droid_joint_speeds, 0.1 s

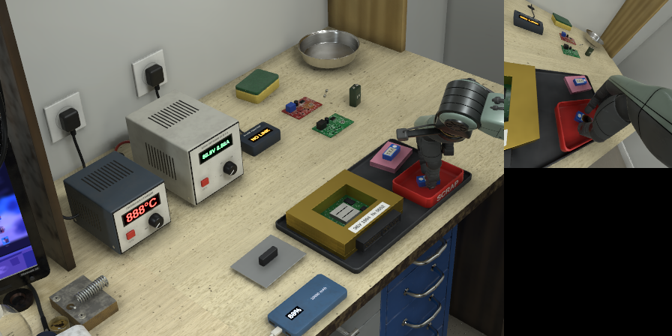R joints -42 -12 114 -34 -87 65, 418 159 37, 0 0 -100, 90 -44 0, 14, tips 20 33 149, 20 77 150, 8 54 75, -14 52 67. Torso joints 704. Camera -588 1013 1027, 73 -35 -59, -48 -88 -7

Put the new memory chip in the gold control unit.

[0.00, 0.02, 0.17, 0.00, -0.16, -0.11, 0.88, 0.000, 0.000, 0.000, 0.000, 0.000, 0.000, 0.000, -0.010, 0.032, 0.000, -0.005, 0.020, 0.000]
